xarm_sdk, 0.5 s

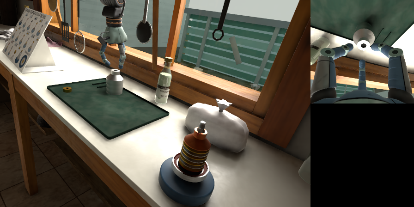R 450 378 140, 14 11 -98, -36 93 5, 51, tips 0 -34 147, 29 17 146, -29 17 147. Base. Camera 326 -442 351, 34 84 -41, 94 -30 16
arm.set_servo_cartesian([450.2, 378.2, 140.1, 176.9, 10.1, -159.6])
arm.set_gripper_position(305)
arm.move_thumb(0.0, -33.6, 146.9)
arm.move_index(29.1, 16.8, 146.3)
arm.move_middle(-28.9, 16.6, 146.6)
base.move(0.0, 0.0, 0.0)

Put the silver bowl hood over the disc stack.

arm.set_servo_cartesian([450.7, 381.2, 130.0, 176.7, 9.9, -159.6])
arm.move_index(29.1, 17.0, 146.2)
arm.move_middle(-28.9, 16.7, 146.6)
